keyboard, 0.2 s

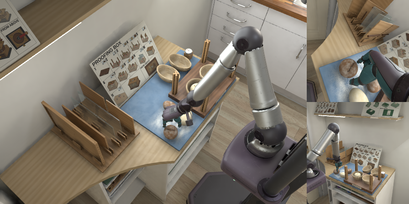R 77 1212 700, 8 100 0, -100 8 4, 42, tips 15 6 126, 15 82 129, 7 45 63, -10 43 56, -22 42 51. Base. Camera 1283, -1 82 57, 100 1 0

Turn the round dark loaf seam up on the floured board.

> d19 r20 w35 e3 l2 x1 index 0 -1 0
